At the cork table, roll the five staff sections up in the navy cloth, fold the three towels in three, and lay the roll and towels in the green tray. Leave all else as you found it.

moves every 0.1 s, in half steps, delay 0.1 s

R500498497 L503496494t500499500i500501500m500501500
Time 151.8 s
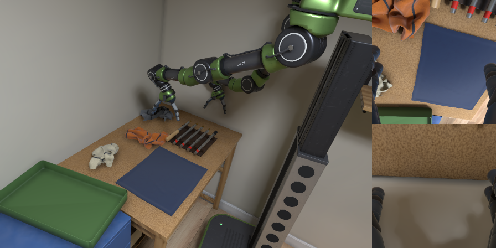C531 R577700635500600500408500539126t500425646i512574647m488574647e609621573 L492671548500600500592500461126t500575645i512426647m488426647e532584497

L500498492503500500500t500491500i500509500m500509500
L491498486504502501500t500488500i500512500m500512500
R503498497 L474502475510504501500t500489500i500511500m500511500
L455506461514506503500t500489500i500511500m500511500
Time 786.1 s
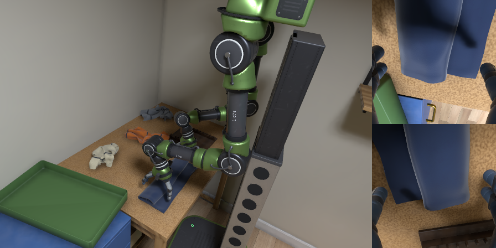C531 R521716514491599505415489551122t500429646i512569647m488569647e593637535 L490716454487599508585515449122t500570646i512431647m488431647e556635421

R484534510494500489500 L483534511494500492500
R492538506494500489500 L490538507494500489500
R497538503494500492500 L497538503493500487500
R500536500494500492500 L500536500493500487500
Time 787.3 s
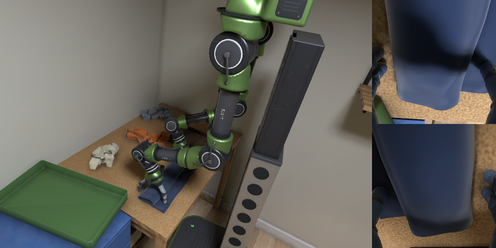C531 R518728516503600498414503551122t500429646i512569647m488569647e579638533 L486728456500600500586501449122t500570646i512431647m488431647e541637429

Rt500512500i500488500m500488500 L500498500496500493500t500489500i500511500m500512500
R500500500t500511500i500489500m500488500 Lt500489500i500510500m500512500
Rt500511500i500489500m500488500 Lt500489500i500510500m500511500
Rt500511500i500489500m500488500 Lt500489500i500510500m500512500
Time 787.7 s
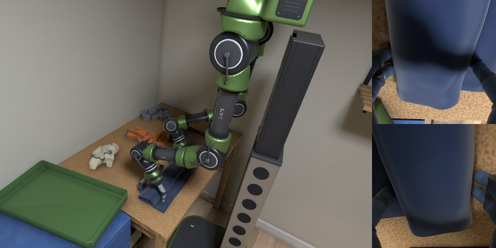C531 R517728517503600498414503551098t500441646i512557647m488556647e579638533 L486728456503600498586497449099t500559646i512442647m488444647e539638430

Rt500511500i500489500m500488500 Lt500489500i500510500m500512500
Rt500511500i500489500m500488500 Lt500489500i500510500m500512500
Rt500511500i500488500m500488500 Lt500489500i500511500m500512500
Rt500511500i500489500m500489500 L500500500t500489500i500511500m500510500
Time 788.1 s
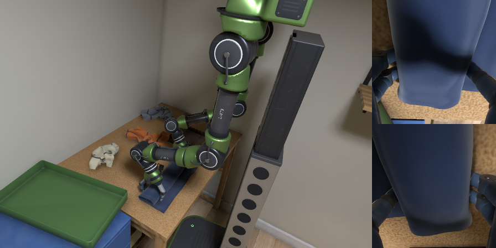C531 R517728517503600498414503551069t500456646i512542647m488542647e579638533 L486728456503600498586497449070t500544646i512455647m488459647e539638430

R500498500t500502500i500498500m500498500 Lt500496500i500511500m500505500
R499498501t500507499i500495499m500494499 L499500501t500495500i500505500m500505500
R497498503t500511498i500491499m500490499 L497498503499500499500i500505500
R496500504t500512498 L497498503t500497499i500502499m500502499
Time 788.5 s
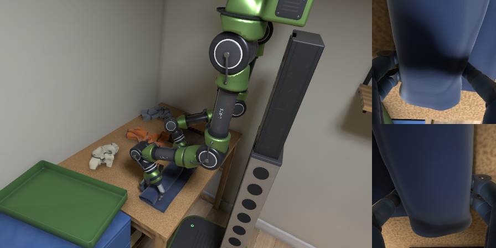C531 R517728517503600498414503551059t500461646i512537647m488538647e579638533 L485728457503600498586497449059t500539646i512461647m488464647e539638430

R496500504t500511498i500491499m500489499 L496498504t500492499i500507499m500506499
R494500503499500499500t500509499i500492499m500490499 L496500504t500488497i500510498m500509498
R496500501t500505499m500493499 L496500504t500488498i500510499m500509499
R496498501t500503501i500496500m500495500 L494500503i500508499m500507499
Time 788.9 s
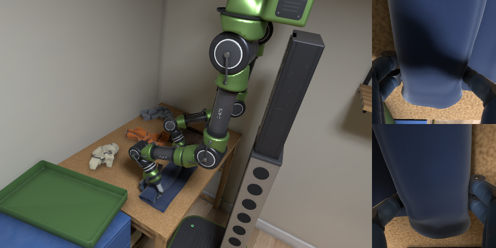C531 R516728517503600498414504551045t500469644i512531646m488531646e578638532 L484728457503600498586496449044t500530644i512468646m488470646e537638431

R496498504t500502501i500497500m500496500 L494498503t500496500m500505500
R496498504t500501500i500498500m500497500 L494498503t500498501i500504500
R496500504t500502500 L496498504t500499501i500503500m500502501
R496500504501500499500t500502500i500499500m500498500 L496500504t500499500i500502500
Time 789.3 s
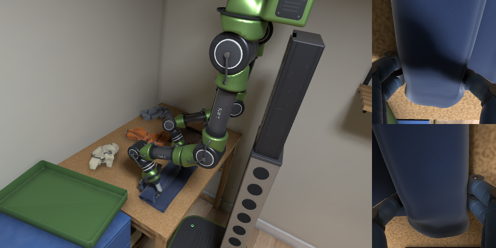C531 R515728518503600498414504551045t500467645i512530646m488530647e577638532 L483728458503600498586496449040t500529645i512470646m488473646e536638432

R493500504t500502500 L496500504m500501500
R493500504t500502500m500499500 L493500504499500499500
R493500504 L493498504t500499500
R494500506 L493498504i500501500
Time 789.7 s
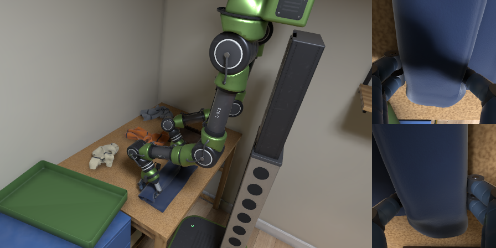C531 R514728519504600498414505551046t500466646i512530646m488530647e575637532 L482728459504600497586495449041t500530645i512471646m488473646e534638433

R494500506t500502500 L496498504
R497500503499500499500
Ri500500501 Lm500500501
Rt500502500
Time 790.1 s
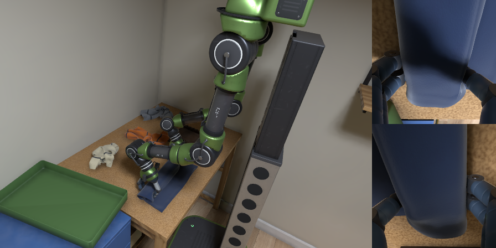C531 R513728519505600498414505551046t500466646i512530646m488530647e574637532 L481728459504600497586495449042t500530645i512470647m488473646e533637433

hold
Ri500499500 Lm500500499
Ri500499499
R500500500501500501500t500499500i500502500m500501500 Lt500501500i500499500m500498500
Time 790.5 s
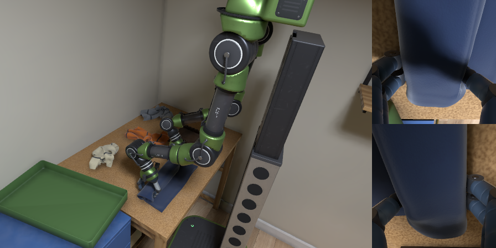C531 R513728519505600497414506551047t500466646i512530647m488530647e573637532 L481728459504600497586495449042t500530645i512470647m488473647e533637433

R500498500501500504500t500491501i500511501m500511501 L500500500501500501500t500511501i500489501m500488501
Rt500482500i500521500m500521500 L499498501503500503500t500521501i500479501m500477501
R499498501501500504500t500481499i500522499m500522499 L497498503t500522500i500478500m500476500
R497498503503500503500t500486499m500515499 L497498503503500503500t500516499i500481499m500481499
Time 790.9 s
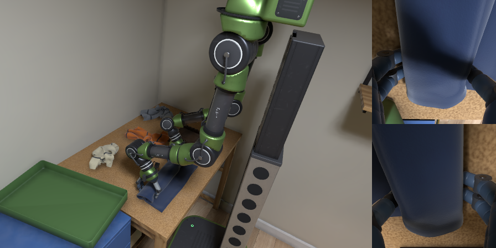C531 R513728519503600498414504551073t500453646i512544648m488544648e574637532 L481728459503600498586496449071t500545647i512457648m488457648e533637433

R496498504504500504500t500493499 L494498503501500504500i500491499m500491499
R494498503t500498500 L496498504501500504500t500503499i500497499m500497499
R494498500501500504500 L497498506501500504500
R493498499 L499498510503500503500
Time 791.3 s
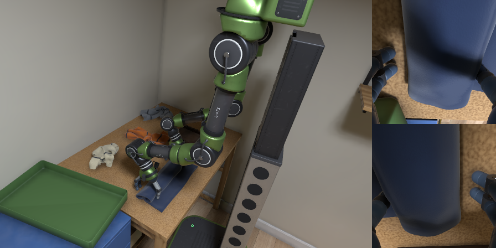C531 R511728520502600500414501551094t500443645i512555647m488554647e574637532 L480728460501600499586498449095t500556645i512444647m488445647e534637433

R492498497501500504500 L500498511503500503500
R492498497 L500498511503500503500
R490498496t500501500 L500498511501500504500
R490498496501500501500 L499498510
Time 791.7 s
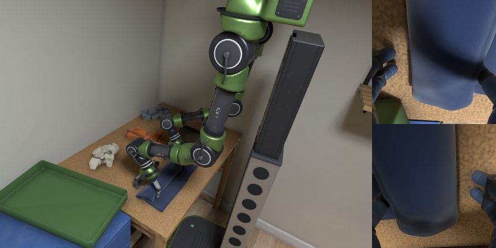C531 R510728520500600500414499551094t500443645i512555646m488555647e574637532 L479728462500600500586500449095t500557645i512445647m488445647e534637433

R489498497503500503500 L499498510
R490498499 L497498511501500501500t500499501
R490498499t500502500 L499498513503500503500
R492498497500500503500 L499498513
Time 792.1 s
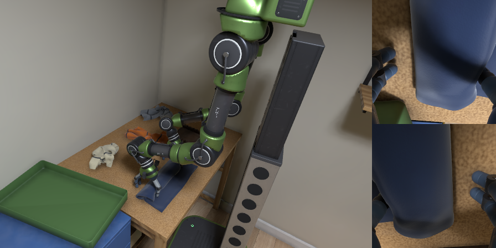C531 R508727519499600502414498551094t500443645i512555646m488555647e573637532 L479728464499600501586502449095t500557645i512445647m488445647e534637433

R493498496 L500498511t500499500
R494498494500500503500 L500498511501500501500
R494498494t500501501 L501498510
R497498494501500501500 L501498507501500501500
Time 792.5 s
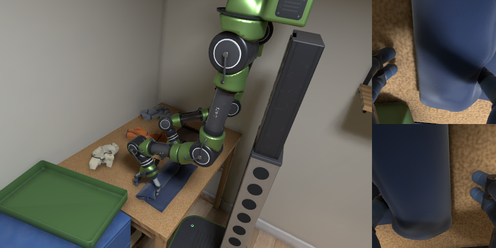C531 R506727518497600502414497551093t500445645i512555646m488555647e572637532 L479727466497600502586503449094t500556646i512445647m488445647e533637433

Rt500500501 L501498504
hold
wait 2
Rt500490499i500509500m500510500
Rt500483499i500514500m500514500
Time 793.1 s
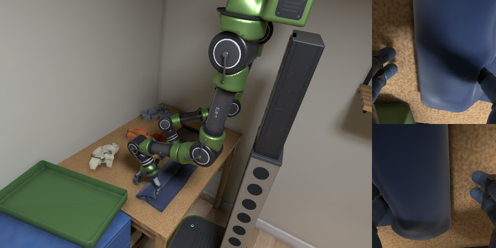C531 R506727518497600502414496551094t500444646i512555647m488555647e572637532 L479727467497600502586504449094t500556646i512445647m488445647e533637433

Rt500484499
Rt500494500
Rm500502500
Rt500502500
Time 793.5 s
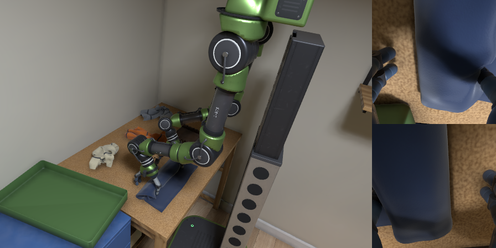C531 R506727518497600502414496551123t500427645i512568647m488568647e572637532 L479727467497600502586504449094t500556646i512445647m488445647e533637433

R506500497
R511498494t500501500
R521490490500500503500
R530474490504500507500
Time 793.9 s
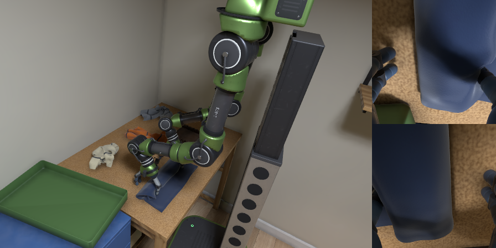C531 R507727518497600502414496551122t500429645i512569646m488569647e572637532 L479727467497600502586504449094t500556646i512445647m488445647e533637433

R540460500504500513500 Lt500500499
R543448517504500521500
R545446539502500527500
R547448558502498530500
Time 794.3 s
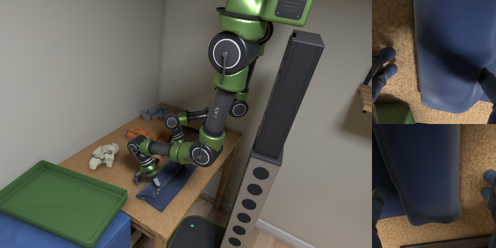C531 R512721517490599504414490551122t500430646i512569646m488569647e584638533 L479727467497600502586504449094t500556645i512445647m488445647e533637433

R543458565496498530500
R537470565492496531500 Lt500499501
R530480561485494530500
R524484555482490530500
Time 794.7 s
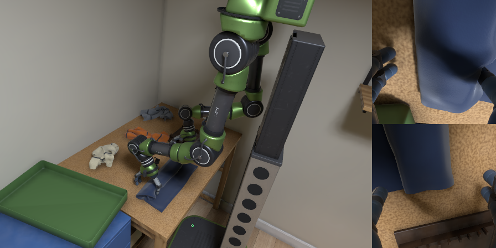C531 R519714528473596502417476550122t500430646i512569646m488569647e602635532 L479727467497600502586504449094t500556645i512445647m488445647e533637434

R521488552479490530500
R519490549479490530500
R520494548479490530500
R519496547479490530500
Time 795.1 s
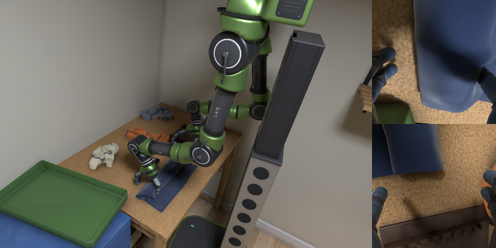C531 R522711537457589488419468549122t500430646i512569646m488569647e609632521 L479727467497600502586504449094t500556646i512445647m488445647e533637434

R519500547478488528500
R519500547476486527500
R517502548476484524500
R516504547476484524500
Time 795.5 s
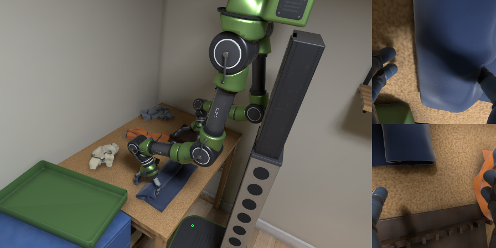C531 R525711545444578472422461549122t500430646i512569646m488569647e602633512 L479727467497600502586504449094t500556646i512445647m488445647e533637433

R517508545476484524500
R519510544476484524500
R519510541475484523500
R516510538477486520500
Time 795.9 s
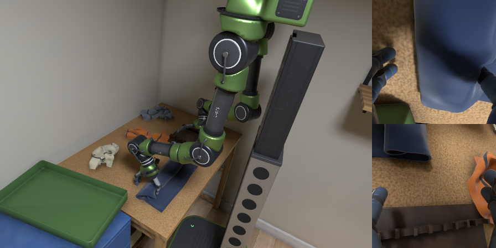C531 R527712552436563456424456547122t500430646i512569646m488569647e590636516 L479727467497600502586504449094t500556646i512445647m488445647e533637433

R513508530482488516500
R510506521489492511500
R506502511493494507500
R504500504 Lt500501500
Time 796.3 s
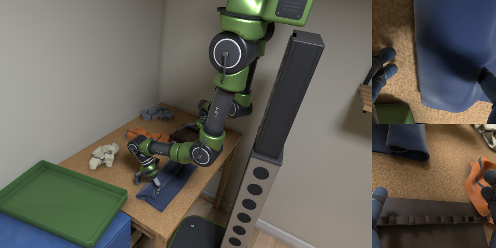C531 R529713558434550445425453547122t500430646i512569646m488569647e583637526 L479727467497600502586504449094t500556646i512445647m488445647e533637433

Lt500501500
Lt500500501
R501500499 Lt500499500
hold
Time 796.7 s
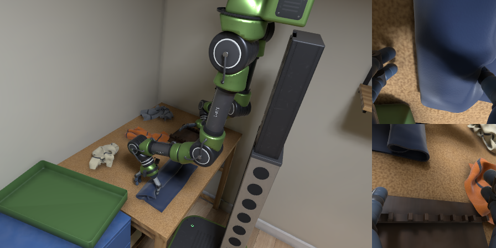C531 R530713558434548443425453547122t500430646i512569646m488569647e582637528 L479727467497600502586504449095t500557646i512445647m488445647e533637433

hold
R500498497503502500500t500507500i500492500m500493500 Lt500503500i500497500m500497500
R499498493504502499500t500512500i500488500m500489500 L503498497t500504500
R497496486508504494500t500511500i500488500m500489500 L504498496500500503500i500498500
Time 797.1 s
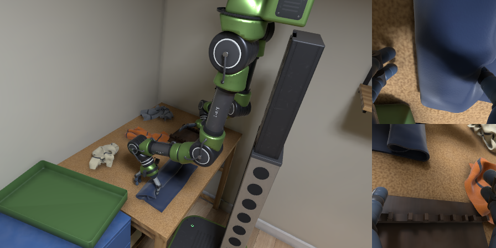C531 R530713558434549443425453547118t500432646i512567647m488567647e583637528 L479727467497600502586504449095t500557646i512444647m488444647e533637434

R496494479513508490500t500511500i500488500m500489500 L508500494
R496490473515510487500t500511500i500488500m500489500 L510500493
R493488468517512486500t500511500i500488500m500489500 L510500493501500501500t500499500
R491488466518512484500t500511500i500488500m500489500 L510498493
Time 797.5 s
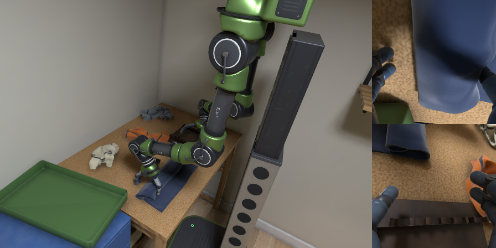C531 R529712555435557450424454547084t500448646i512549647m488551647e587636519 L480727466496600502586505449100t500560646i512442647m488442647e535638432

R490490465520512486500t500511500i500488500m500489500 L510498493501500501500
R490490462520512486500t500511500i500488500m500489500 L511498494501500501500
R490490462520512486500t500511500i500488500m500488500 L511500494
R488490460518514484500t500512500i500489500m500488500 L511500494501500501500
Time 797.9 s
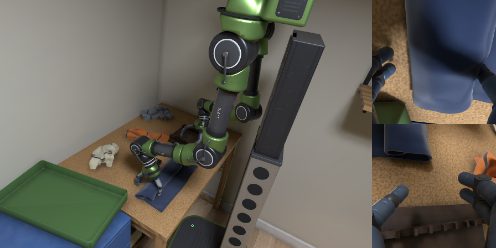C531 R527711549438568462423456547057t500462646i512535647m488538647e596634512 L481727465495600503586506449100t500559646i512442647m488442647e537638431

R488492460518512484500t500507500i500495500m500489500 L511498494
R488492460518512487500t500506500i500495500m500494500 L511496494501500504500
R488494460520512489500t500503499m500498499 L510494496503500506500
R488494458521512487500t500507498i500494499m500496499 L511492494504500507500
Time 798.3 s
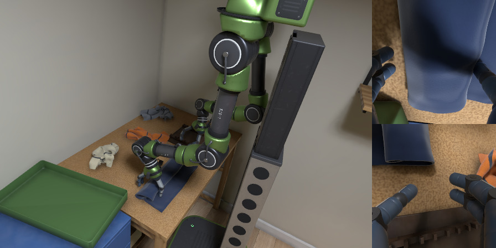C531 R524710543442578475423458548038t500471646i512526647m488526647e606632512 L483727464494600504586507449100t500559646i512442647m488442647e540638429

R487494456521510487500t500502500i500499500m500499500 L513488496504500507500
R486492455521510487500 L513486496506500508500
R486492455521510487500 L511482497504500507500
R484494453521510487500 L508480497504500507500
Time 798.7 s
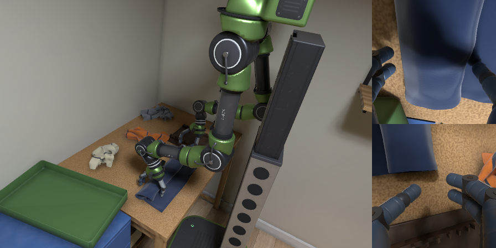C531 R522709537447584488422458547033t500474645i512524646m488525647e613630518 L484725464490599506585512449100t500559646i512442647m488442647e544637427

R481496451521510487500 L508478497504500507500
R477500446521512490500 L508472497507500513500
R474502441521512490500 L508466497510500516500
R473506434521512490500 L508458500513500521500
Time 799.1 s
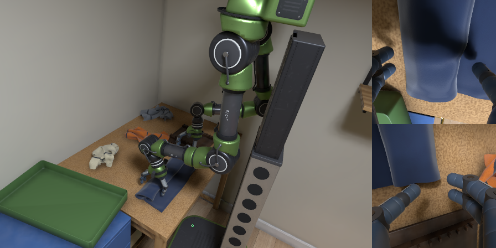C531 R518709528454589504422457547034t500474646i512524647m488525647e613632534 L486721463484598510584519450100t500559646i512442647m488442647e551636423

R473508431521510490500 L510458501514500523500
R474512438518508493500 L510468504513500524500
R480516449516506496500 L510482504513500524500
R486520460511506497500 L508496503513500521500
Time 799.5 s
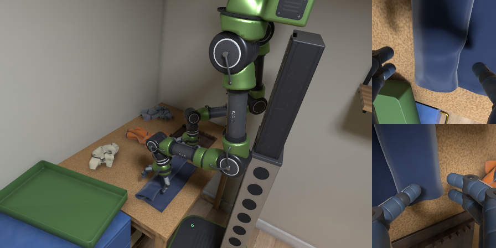C531 R514710518459590517423456546034t500474646i512524647m488525647e605634540 L487715464473595516582532451100t500559646i512442647m488442647e557635418

R491520472508504500500 L508502503511500520500
R494518483 L507504504510500516500
R497514492 L504504504507500510500
R499508496501500501500
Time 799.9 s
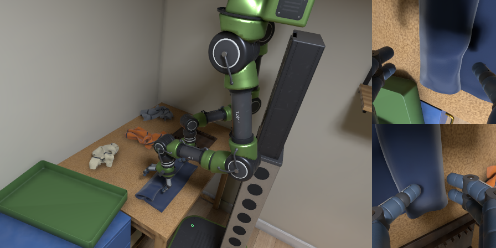C531 R512714513460589524424454545034t500474646i512524647m488525647e598636540 L487714465462590522577544454100t500559646i512442647m488442647e563632413

hold
L501500501501500501500
hold
hold
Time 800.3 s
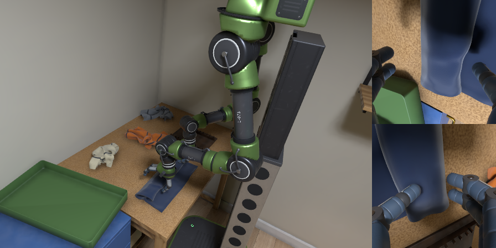C531 R512715512460588524424453545034t500474646i512524647m488525647e597636540 L488715465460589524576546455100t500559646i512442647m488442647e564632413

hold
Lt500492500i500508500m500508500
L501500499t500488500i500512500m500512500
Lt500488500i500512500m500512500
Lt500489500i500512500m500512500
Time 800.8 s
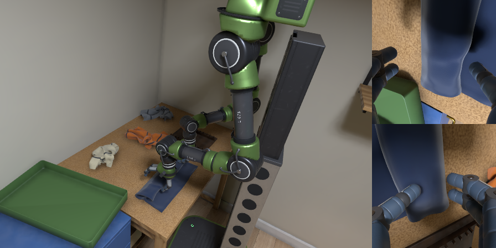C531 R512715512460588524424453545034t500474646i512524647m488525647e597636540 L488715465460588524576547455087t500552646i512449647m488449647e564632412

Lt500488500i500512500m500512500
Lt500488500i500512500m500512500
Lt500488500i500512500m500512500
Lt500488500i500512500m500512500
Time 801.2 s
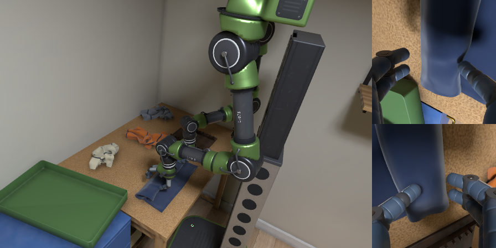C531 R512715512460588524424453545034t500474646i512524647m488525647e597636540 L488715465460588524576547455055t500536646i512465647m488465647e564632412

Lt500497499i500503499m500503499
Lt500497500i500502500m500503500
Lt500497500i500502500m500502500
Lt500492498i500506499m500506499
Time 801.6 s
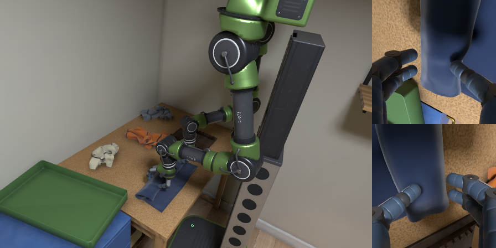C531 R512715512460588524424453545034t500474646i512524647m488525647e597636540 L488715465460588524576547455039t500528646i512472646m488472647e564632412

Lt500499500i500501500m500501500
Lt500496499i500503499m500503499
Lt500502501i500500501m500500501
L500500500
hold
R501502501 L500502500
hold
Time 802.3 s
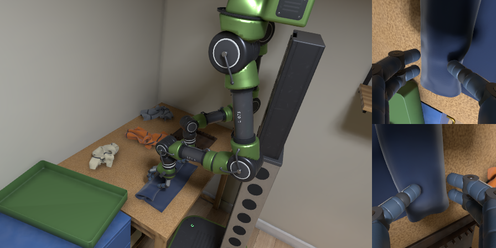C531 R512715512460588524424453545034t500474646i512524647m488525647e597636540 L488715465460588524576547455034t500526645i512475647m488475647e564632412

R500504500
L501502501
R501502499
L500502500
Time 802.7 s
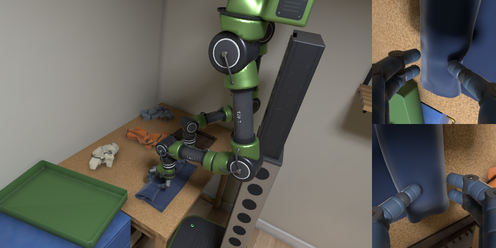C531 R512715512460588524424453545034t500474646i512524647m488525647e597636540 L488715465460588524576547455034t500526645i512475647m488475647e564632412

R503502500 L501502499
L501502499
R500502500
R500502500 L500502500
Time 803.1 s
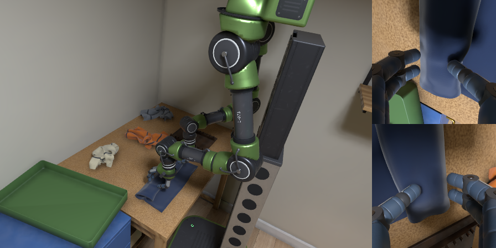C531 R512716512460588524424453545034t500474646i512524647m488525647e597636540 L488716465460588524576547455034t500526645i512475647m488475647e564632413

R500502500 L500502500
R500502500 L500502500
R500502500 L501502501
R500502500 L501502501
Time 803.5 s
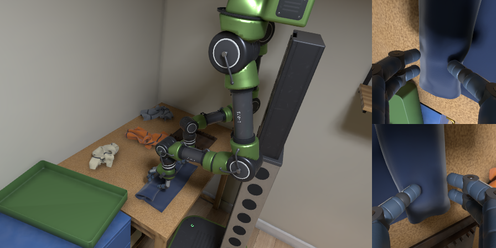C531 R512716512460588524424453545034t500474646i512524647m488525647e597636540 L488716465460588524576547455034t500526645i512475647m488475647e564632413

L501502501
R501502501 L501502499
hold
hold
hold
